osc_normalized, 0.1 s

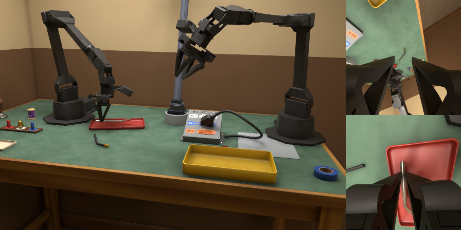R 149 -272 37, 11 -5 -99, -95 -28 -9, 7. L 339 71 259, 8 -55 -83, 82 -44 36, 30. Camera 1218 225 384, -94 -19 -27, -20 98 2

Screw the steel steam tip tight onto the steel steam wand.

[0.000, 0.000, -0.010, 0.000, -0.002, 0.004, 1.00, 0.000, 0.000, 0.000, 0.000, 0.000, 0.000, 0.09]
